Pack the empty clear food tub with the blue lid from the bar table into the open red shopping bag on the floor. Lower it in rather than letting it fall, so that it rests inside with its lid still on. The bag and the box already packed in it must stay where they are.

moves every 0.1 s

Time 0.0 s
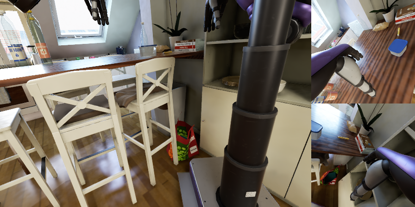C523 R596478516499600500501500600168t526482716i537682718m507683719r478684713l451681680e644497421 L414452518499600500500500400168t526518716i537318718m507317719r478316713l451319680e396445383

R500499498 L500499497t500499500i500501500m500501500r500501500l500501500
R494506494498499505500e507501504 L504501499501500500500t500491501i500509501m500509500r500509500l500506504
R484518488494498512500e521506502 L508505501503500500500i500508501m500512500r500512500l500508504
R480529482491498518500e533512495 L515510503506500501500t500492501i500506500m500505500r500505500
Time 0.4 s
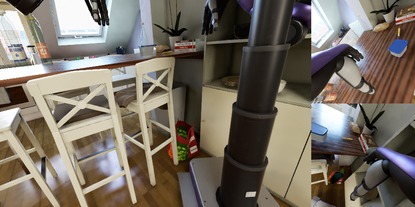C523 R590484512488599494498506600168t526481716i537682718m507683719r478684713l451681680e648499421 L416454518499600503501503400157t527510717i537326719m507327719r478326713l451326684e397447382

R480534478490500521500e539515486 L521515506508500502500t500498500i500501500r500504500
R482539474489503523500e548517478 L526520508509499502500t500494501i500503500m500501500
R484544472488505523500e559517473 L528522510510498502500t500498500m500504500l500495498
R488549471488508523500e569515468 L530523511510498502500t500495501i500503501m500502500l500500501
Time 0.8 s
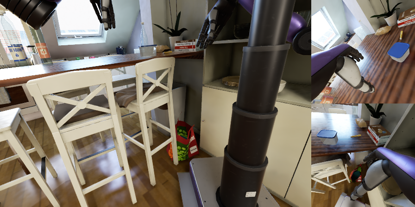C523 R579501501457588480497521598168t526481716i537682718m507683719r478684713l451681680e668506410 L426463523496599517503517401150t527505718i537330719m507328719r478328713l451325683e405459376

R491552470489510522500e575511465 L531521512510498502500t500501500i500501500m500502500
R494554470490510520500e577505466 L531519512509497502500i500500499
R496554471491511518500e575498470 L531517512508497502500i500499499
R500556473492512517500e564494467 L531516512506498501500i500499500
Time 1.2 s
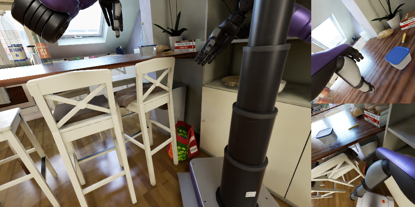C523 R574520491434571476502534594168t526481716i537682718m507683719r478684713l451681680e700508393 L438470529491596527508528404150t527506718i537330719m507329719r478328713l451329685e414471374

R504560473493512514500e541496454 L533515513505498500500
R510564474494511510500 L535514514504498500500
R515563480496510507500 L539511515502497500500
R517562484498509502500 L536510517500496500500
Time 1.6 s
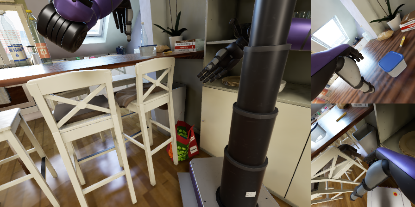C523 R576546481420556480507542590168t526481716i537682718m507683719r478684713l451681680e713506371 L453476535488594531513533406150t527506718i537330719m507329719r478328713l451329685e423480381

R517561487498508498500 L533509519499496499500
R520558490499506495500e498499486 L534507519497495498500
R523555493500505493500e497500495 L537503519495495497500
R523551497501504492500e494501499 L537500521494495497500
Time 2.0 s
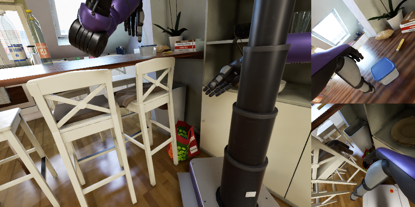C523 R585575477421559485516543589168t526481716i537682718m507683719r478684713l451681680e716504361 L471480544487596524525527407150t527506718i537330719m507330719r478328713l451329685e435486402

R521546498501502491500 L534498521493494497500
R518540500501501491500 L531497519492494496500
R517533501501501491500 L528496516492496496500
R514526501501500492500 L523496512494498496500
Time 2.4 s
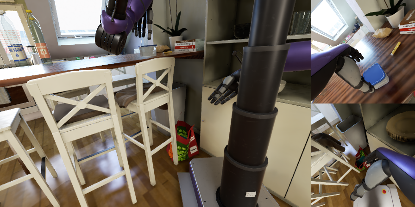C523 R593592477427567486521541589168t526481716i537682718m507683719r478684713l451681680e715504360 L484480551489599511535514407150t527506718i537330719m507330719r478328713l451329685e449487428

R508518501 L515497507496499497500
R503511501500500497500 L509498504498500498500
R502504500500500497500
hold
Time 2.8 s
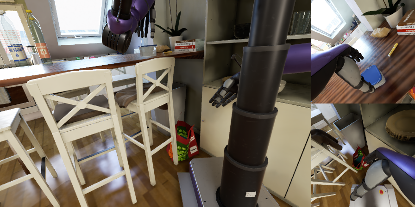C523 R595596478430570486522540589168t526481716i537682718m507683719r478684713l451681680e714505361 L488479553490599507536510407150t527506718i537330719m507330719r478328713l451329685e454486436

R500499498
hold
hold
hold
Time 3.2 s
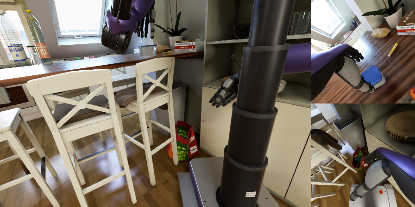C523 R595596477431571486522540589168t526481716i537682718m507683719r478684713l451681680e713505360 L488479553491599507536510407150t527506718i537330719m507330719r478328713l451329685e454486435

L501498498
hold
hold
R501499499
hold
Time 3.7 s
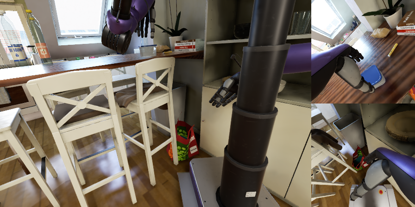C523 R595596477431571486522540589168t526481716i537682718m507683719r478684713l451681680e713505360 L488479552491599508536510407150t527506718i537330719m507330719r478328713l451329685e454486435

L500499498t500499500i500502500m500503500r500503500l500502501
L500502498t500496500i500505500m500505500r500505500l500504502
L500508498m500505500r500505500l500504502
L499517498500500499500t500497500i500505500m500505500r500505500l500504502
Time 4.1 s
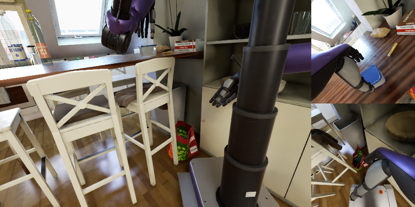C523 R595596477431571486522540589168t526481716i537682718m507683719r478684713l451681680e713505360 L488481552491599507536510407142t527502718i537334720m507334719r478333713l451332687e454487434

L499524497t500497500i500505500m500505500r500505500l500504502
L499530497500501500500t500497500i500505500m500505500r500505500l500504502
L500533498t500497500i500505500m500505500r500505500l501504502
L500531498t499497500i500505500m500505500r500505500l500504502
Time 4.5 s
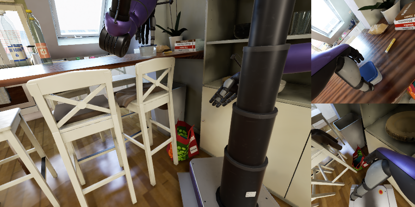C523 R595596477431571486522540589168t526481716i537682718m507683719r478684713l451681680e713505360 L487493552491599507535509407132t527499718i536340719m507340719r478339713l451338689e454490425

L500527498t499497500i500505500m500505500r500505500l500503501
L500521498i500505500m500505500r500505500l500504501
L501517498t500498500i500505500m500505500r500505500l500508501
L501511499t500497500i500505500m500505500r500505500
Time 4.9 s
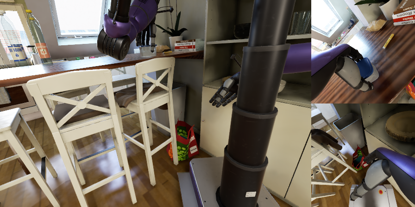C523 R595596477431571486522540589168t526481716i537682718m507683719r478684713l451681680e713505360 L487504552491599507535509407123t526496718i536347719m507347719r478346713l452345691e454493419

L501507498i500505500m500505500r500505500l500506500
L500503498t500497499i500505500m500505500r500505500l500505500
Li500505500m500505500r500505500l500505500
L500499499t500496500i500505500m500505500r500505500l500505500
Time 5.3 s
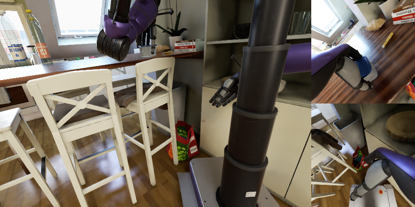C523 R595596477431571486522540589168t526481716i537682718m507683719r478684713l451681680e713505360 L487506552491599507535510407113t526492717i536353719m507353719r478352713l452354691e454493417

Lt500494500i500505500m500505500r500505500l500505500
Lt500493500i500505500m500505500r500505500l500505500
Lt500494500i500505500m500505500r500505500l500505500
Lt500494500i500505500m500505500r500505500l500505500
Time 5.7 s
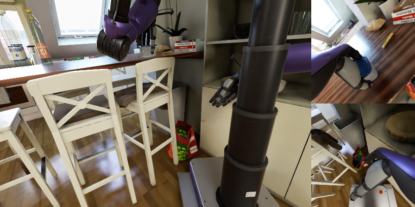C523 R595596477431571486522540589168t526481716i537682718m507683719r478684713l451681680e713505360 L488506552491599507535510407099t526485717i536360719m507359719r479358713l452360691e454493417

Lt500494500i501505500m500505500r500505500l500505500
Lt500499500i501500500m500505500r500505500l500505500
Lt500497500i500501500m499500500r500505500l500501500
Lt500492500i500503500m500500499l500499500
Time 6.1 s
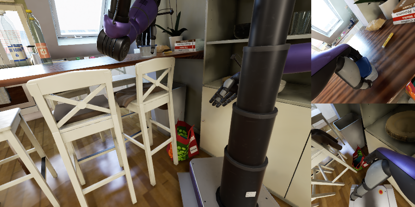C523 R595596477431571486522540589168t526481716i537682718m507683719r478684713l451681680e713505360 L488506552491599507535510407095t527484718i537362720m507363719r479365713l451365691e454493417

Lt500487499i500505499m500501499
Lt500486499i500505499r500501500
Lt499486500i500507500m500504500l500501500
hold
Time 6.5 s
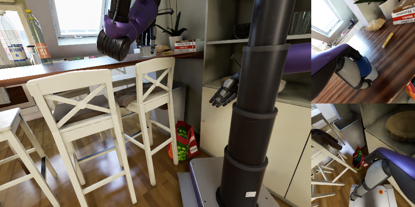C523 R595596477431571486522540589168t526481716i537682718m507683719r478684713l451681680e713505360 L488506552491599507535510407093t527481717i537362719m507362719r478364713l451363691e454493417

L500495499i500508500
L500490499t499487499l501501500
L501482498
L503476497
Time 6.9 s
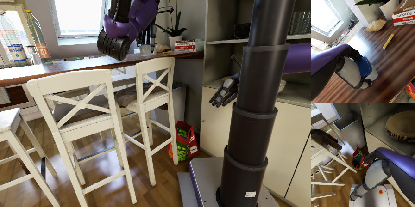C523 R595596477431571486522540589168t526481716i537682718m507683719r478684713l451681680e713505360 L488502552491599507535510407093t527482718i537363720m507363719r478364713l452363691e454493419

L507469497501502499500e501491525
L511464497501503499500
L517460495501505500500
L526460492501507499500
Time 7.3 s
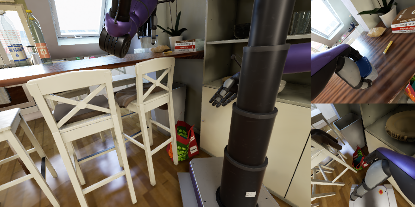C523 R595596477431571486522540589168t526481716i537682718m507683719r478684713l451681680e713505360 L492488550493599510531512406093t527482718i537363720m507363719r478364713l452363691e455490426

L534463490501509499500
L539468488501510499500
L543476486501511498500
L547483484501512498500
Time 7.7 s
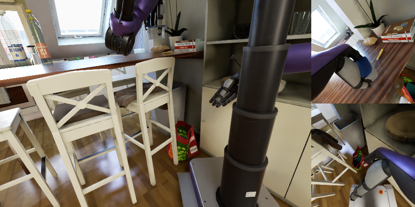C523 R595596477431570486522540589168t526481716i537682718m507683719r478684713l451681680e713505360 L509474545496599514517515403093t527482718i537363720m507363719r478364713l452363691e459489434

L549491482500512499500e515500513
L549497481499511499500e516502510
L548505480499510499500e519505506
L548511479498509499500e519508502
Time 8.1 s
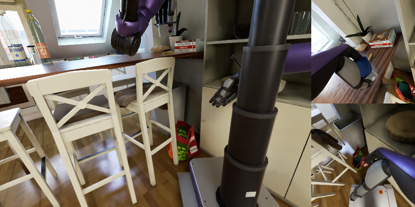C523 R595596477431571486522540589168t526481716i537682718m507683719r478684713l451681680e713505360 L529473537498599515502516401093t527482718i537363720m507363719r478364713l452363691e466490436

L547515478498509499500
L546517478498509499500
L544521479498508499500
L543523479497507498500t499487499i499507499l499501500
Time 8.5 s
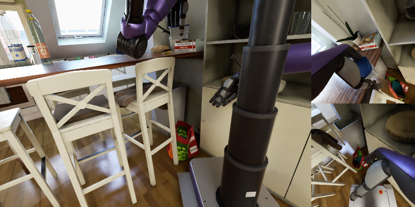C523 R595596477431571486522540589168t526481716i537682718m507683719r478684713l451681680e713505360 L549481527498599514490514402093t527482718i537363720m507363719r478364713l452363691e473495433

L542524480497507498500
L542524481497508498500
L540528484497507497500
L537532487496507497500
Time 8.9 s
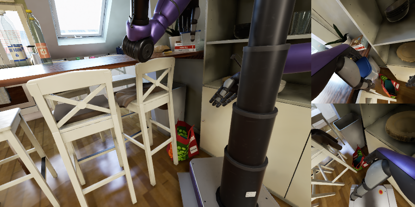C523 R595596477431571486522540589168t526481716i537682718m507683719r478684713l451681680e713505360 L567492519500599510480510403093t526482718i536363720m507363719r478364713l451364691e480499427

L531536492496506496500e504506488
L524537498498505496500
L515534502499504496500
L508530502499503496500
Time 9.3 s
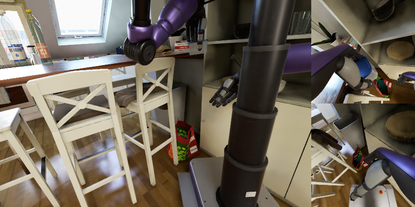C523 R595596477431571486522540589168t526481716i537682718m507683719r478684713l451681680e713505360 L578508517503600505472505404093t526482718i536363720m507363719r478364713l451364691e482501421

L504522503
L501515502500500497500
L500507500
hold
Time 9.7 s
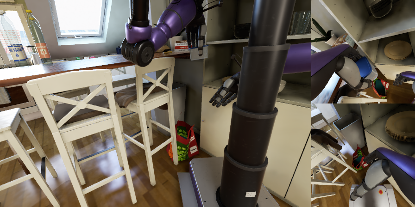C523 R595596477431571486522540589168t526481716i537682718m507683719r478684713l451681680e713505360 L580515518506600503471504404093t526482718i536363720m507363719r478364713l451364691e480502417

L500499499
hold
L500499499501500500500
R500501499 L500501499t498487499i500506499l501501500
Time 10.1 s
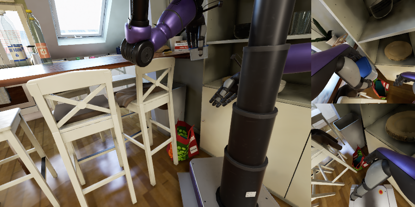C523 R595596477431571486522540589168t526481716i537682718m507683719r478684713l451681680e713505360 L580515518507600503471505404093t526482718i536363720m507363719r478364713l451364691e480502416

R500503498e495507508 L500503499e503503507
R500507498e492511505 L500507499e506508506
R500511499e491515504 L500510498e507512505
R499513499e491517505 L500513499e506514505
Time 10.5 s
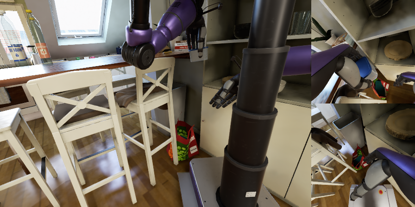C523 R596599477431571486522540589168t526481716i537682718m507683719r478684713l451681680e711508359 L580518518507600504471506404093t526482718i537363719m507363719r478364713l451364691e481506415

R499516499e491520505 L500516499e506517506
R500519499e491522505 L500519499e506519505
R500522498e492523505 L500522498e505520504
R500525498e491523506 L500525498e504521502
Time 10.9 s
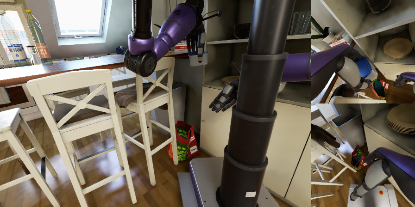C523 R595608477431571486522540589168t526481716i537682718m507683719r478684713l451681680e708516357 L580527518507600504471506404093t526482718i537363719m507363719r478364713l451364691e482515414

R500523499e491523506 L500523499e505521503
R500521500e492523506 L500521499e505520505
R500519500e493523506 L500519498e504520507
R500521499e494523507 L500520498e504520506
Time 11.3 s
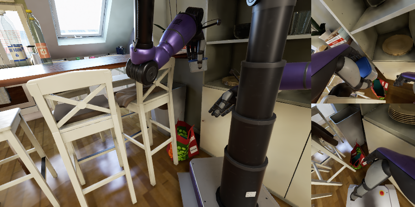C523 R595618477430570486522540589168t526481716i537682718m507683719r478684713l451681680e706526356 L580538518507600504471506404093t526482718i537363719m507363719r478364713l451364691e483525412

R500519499e494523506 L500518499e505520507
R500519499e494523506 L500519499e505520507
R500520499e494523507 L501520499e505520507
R500521499e494523507 L500521498e504520506
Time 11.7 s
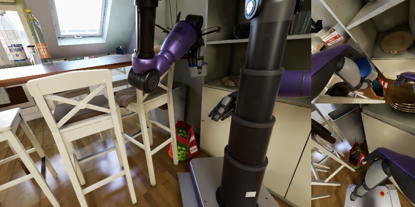C523 R595628477431570486522540589168t526481716i537682718m507683719r478684713l451681680e705535355 L580547518507600504471506404093t526482718i537363719m507363719r478364713l451364691e484534412

R500520499e495523507 L500520499e504520506
R500520499e495523507 L500520499e504520506
R500520499e495523507 L500519499e505520507
R500519498e495523507 L500519498e504520507
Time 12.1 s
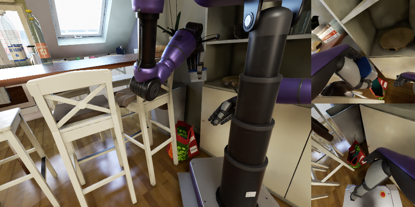C523 R595637477430570486522540589168t526481716i537682718m507683719r478684713l451681680e703544354 L580556518507600504471506404093t526482718i537363719m507363719r478364713l451364691e485544411

R500520498e495523506 L500520498t500486500l499501500e504520506
R500520499e495523507 L500520499e504520506
R500520499e495523507 L500520499e504520507
R500521500e495523507 L500521499e504520507
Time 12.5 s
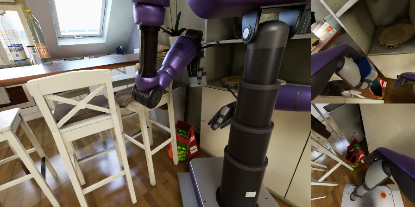C523 R595646477431570486522540589168t526481716i537682718m507683719r478684713l451681680e702553353 L580565518507600504471506404093t526482718i537363719m507363719r478364713l450364691e486553411

R500520499e495523507 L500520499e504521506
R500520499e495523507 L500521499e504521506
R500520499e495523506 L500520498e504521507
R500521499e495523506 L501521498e505521506
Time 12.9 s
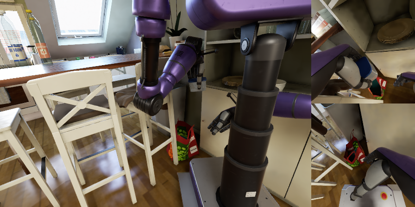C523 R595654477431571486522540589168t526481716i537682718m507683719r478684713l451681680e701563352 L580574518507600504471506404093t526482718i537363719m507363719r478364713l450364691e486563410

R500521499e494523506 L501520499500500500500e505521506
R500520499e495523506 L500519499e505521507
R500520499e495523506 L500519499e504521506
R500520499e495522506 L500520499e504521506
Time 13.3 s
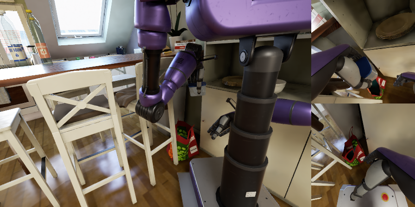C523 R595665477430570486522540589168t526481716i537682718m507683719r478684713l451681680e699572352 L580584518507600504471505404093t526482718i537363719m507363719r478364713l450364691e488573410

R500520499e495522506 L500520499e504521506
R500521500e495523506 L500521499e504521505
R500520500e495523506 L500520499e504521506
R500521499e494523506 L500521499e504521505
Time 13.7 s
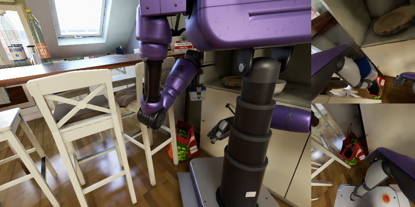C523 R595673477431571486522540589168t526481716i537682718m507683719r478684713l451681680e698581351 L580592518507600504471505404093t526482718i537363719m507363719r478364713l450364691e488583409

R500521499e494522505 L500520499t499487499r500502499l501501500e505521505
R500520499e494522505 L500519499e505521506
R500519500e494522505 L500519499e505521506
R500519500e494522505 L500519499e505521505
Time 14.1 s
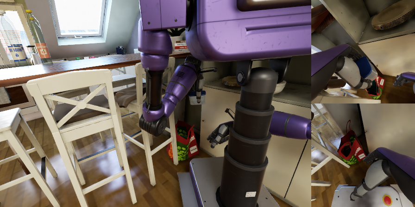C523 R595683477430570486522540589168t526481716i537682718m507683719r478684713l451681680e696590350 L580602518507600504471505404093t526482718i537363719m507363719r478365712l451364691e490593409

R500519499e494522505 L500519499e506521505
R500517500e494522504 L500516500e506521506
R500514500e494522504 L501514500e507521508
R500511500e494517504 L501510499e507516508
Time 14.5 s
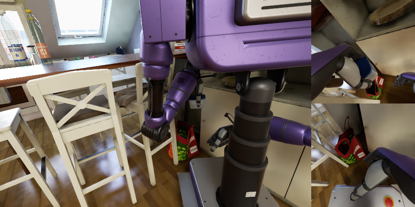C523 R595691477431571486522540589168t526481716i537682718m507683719r478684713l451681680e694599349 L580610518507600504471506404093t526482718i537363719m507363719r478365712l451364691e492603409

R500507500e493511504 L501506499e506510505
R499503500e493506505 L500502499e505504504
R500502500e495504506 Le503501504
hold
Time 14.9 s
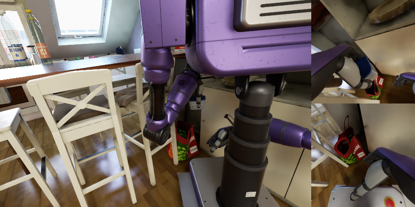C523 R595693477430570486522540589168t526481716i537682718m507683719r478684713l451681680e692601348 L580612518507600504471506404093t526482718i537363719m507363719r478365712l451364691e494606409

hold
R500500499 L498503505e489496514
L496507512501499501500e476493523
L492512520501498501500e468489531
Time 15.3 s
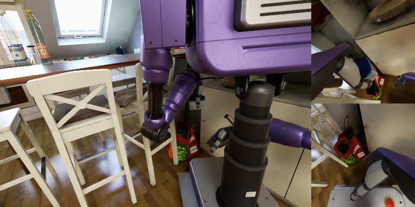C523 R595693477431571486522540589168t526481716i537682718m507683719r478684713l451681680e692601348 L579613520506600504472506404093t526482718i537363719m507363719r478365712l451364691e489604413

L490517527502497501500e473489527
L486522534502496501500e485493517
L483528536502495502500e494496509
L481533536503494502500e497498505
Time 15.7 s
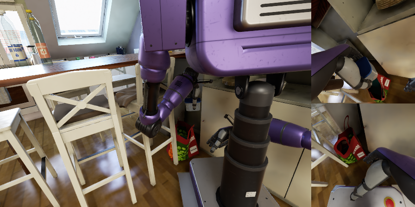C523 R595693477431571486522540589168t526481716i537682718m507683719r478684713l451681680e692601348 L574624535502600506477506403093t526482718i537363719m507363719r478365712l451364691e482601421

L480537534504494502500e498500501
L480540530504494502500e498501499
L480542526504494502500e500501497
L481544521504494502500e501501495
